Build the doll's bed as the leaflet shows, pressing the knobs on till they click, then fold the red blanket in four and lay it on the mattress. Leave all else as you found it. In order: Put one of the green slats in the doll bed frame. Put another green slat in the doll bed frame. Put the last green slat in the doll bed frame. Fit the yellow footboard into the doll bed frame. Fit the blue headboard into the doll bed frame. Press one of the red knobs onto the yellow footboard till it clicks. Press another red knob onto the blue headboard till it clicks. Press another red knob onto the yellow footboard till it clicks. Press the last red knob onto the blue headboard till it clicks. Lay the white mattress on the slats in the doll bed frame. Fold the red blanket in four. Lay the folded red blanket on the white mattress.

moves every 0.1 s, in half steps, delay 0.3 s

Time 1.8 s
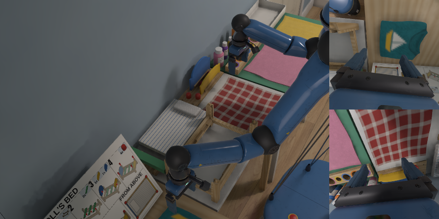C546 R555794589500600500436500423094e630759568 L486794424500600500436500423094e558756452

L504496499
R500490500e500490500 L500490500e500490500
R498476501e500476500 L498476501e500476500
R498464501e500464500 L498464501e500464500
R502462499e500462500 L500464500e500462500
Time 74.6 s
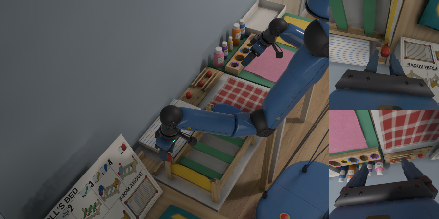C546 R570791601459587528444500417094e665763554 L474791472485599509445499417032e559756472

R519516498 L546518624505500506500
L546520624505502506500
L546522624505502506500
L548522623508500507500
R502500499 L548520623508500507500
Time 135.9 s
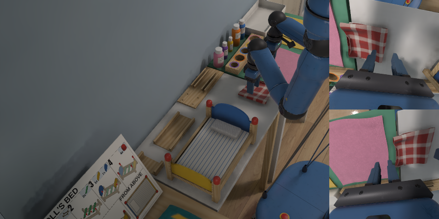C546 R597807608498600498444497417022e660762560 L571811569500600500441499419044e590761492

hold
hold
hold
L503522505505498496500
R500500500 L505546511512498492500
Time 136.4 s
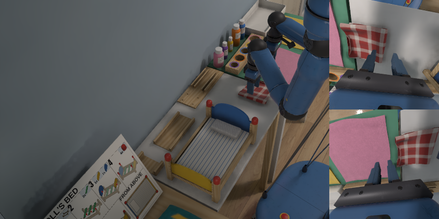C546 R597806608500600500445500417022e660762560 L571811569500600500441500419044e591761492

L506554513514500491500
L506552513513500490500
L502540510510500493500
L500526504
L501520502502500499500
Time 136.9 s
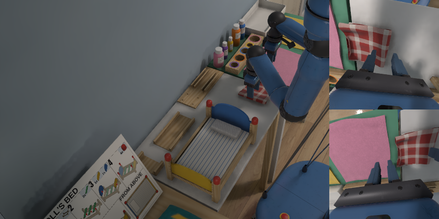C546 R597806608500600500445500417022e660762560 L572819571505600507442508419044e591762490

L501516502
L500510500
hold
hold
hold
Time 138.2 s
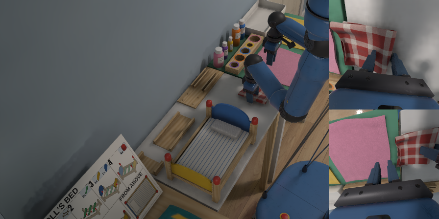C546 R597806608500600500445500417022e660762560 L572827573508599510442513420045e590762490

L510500511502500499493
L509500509502500499494
L508502507
L504504505
hold
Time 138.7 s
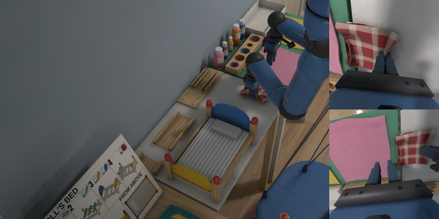C546 R597806608500600500445500417022e660762560 L574828576508599511442513420008e590761492

hold
hold
hold
L495474504500500509500
L490440511499500518500
L488416517500498524500
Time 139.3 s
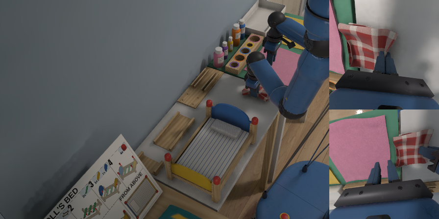C546 R597806608500600500445500417022e660762560 L575828577508599512442514420007e590761493

L485404516502498528500
L480400514504498529500
L476400511505500526500
L473398508510500522500
L469398505514500520500
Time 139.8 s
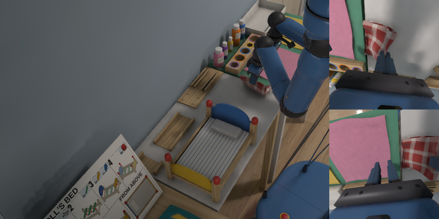C546 R597806608500600500445500417022e660762560 L572808580488598513441503419005e592761494

L467402500514500520500
L462408489513502518500
L454430462509502514500
L446456435504500509500
L443472420
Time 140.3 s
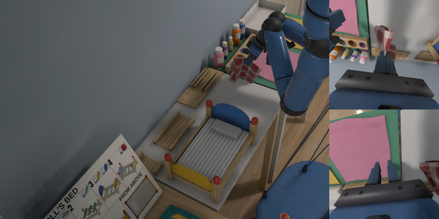C546 R597806608500600500445500417022e660762560 L564780582468592524441500419005e592761496

L444480416501500502500
L444482416502500504500
L444482416502500504500
L444482416502500504500
L444482418
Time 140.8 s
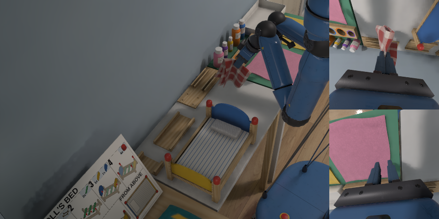C546 R597806608500600500445500417022e660762560 L549769562463589528440500420005e592763486

L444484418502500504500
L443488416
L451504413497500499500
L461522410494500496500
L465538410493500494500
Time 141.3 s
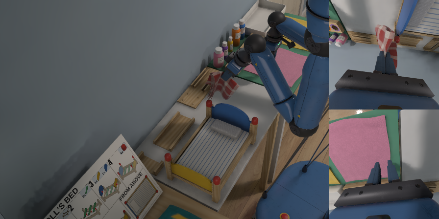C546 R597806608500600500445500417022e660762560 L533764539461587530440500420005e595763474

L470546410494500492500
L473548413494500492500
L474552415493502490500
L478558415495502485500
L482560418497504479500
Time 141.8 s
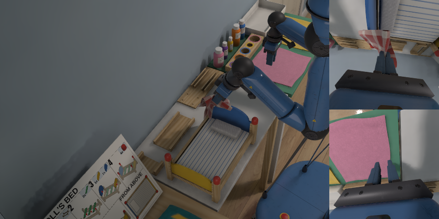C546 R597806608500600500445500417022e660762560 L523772514466590527439501421005e603763470

L483562420498504477500
L482560422500504476500
L481554434501504478500
L477546445504504480500
L473542451506504484500
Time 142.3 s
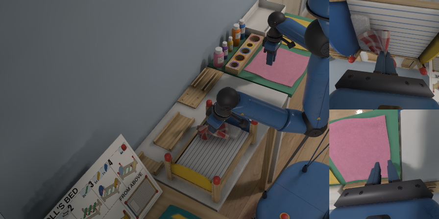C546 R597806608500600500445500417022e660762560 L518788491484595526437510423005e602763474

L471540456507502486500
L472538458507502486500
L476534463505502487530
L485518478503502492500
hold
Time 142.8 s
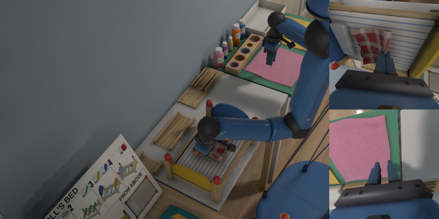C546 R597806608500600500445500417022e660762560 L511801477501595532437526426005e589763473

hold
hold
hold
hold
hold
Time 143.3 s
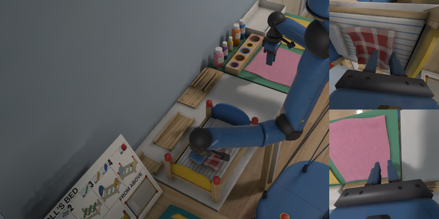C546 R597806608500600500445500417022e660762560 L508804473506594534438530428035e582762471

L498478492502496508500
L496452486502492519500
L496436491501490526500
L495430498502488528500
L495428503503488530500
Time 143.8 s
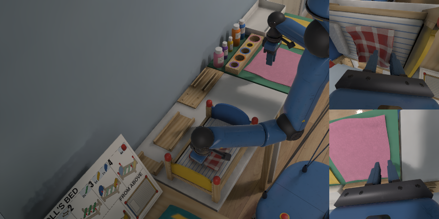C546 R597806608500600500445500417022e660762560 L508801471501594535438528427035e583762471

L493434503502490528500
L495462503500494515500
L496488502
hold
L500500500
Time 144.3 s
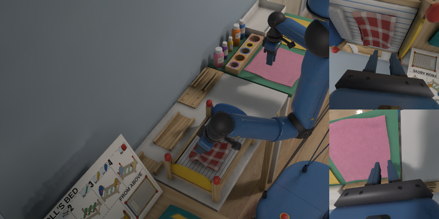C546 R597806608500600500445500417022e660762560 L506783471473590534440512421035e591763473

hold
hold
hold
hold
hold
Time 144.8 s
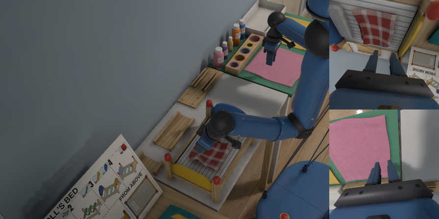C546 R597806608500600500445500417022e660762560 L506782471473590534441512421035e591763473

hold
hold
hold
hold
hold
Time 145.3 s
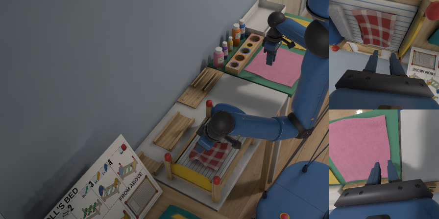C546 R597806608500600500445500417022e660762560 L506782471473590534441512421035e591763473

done
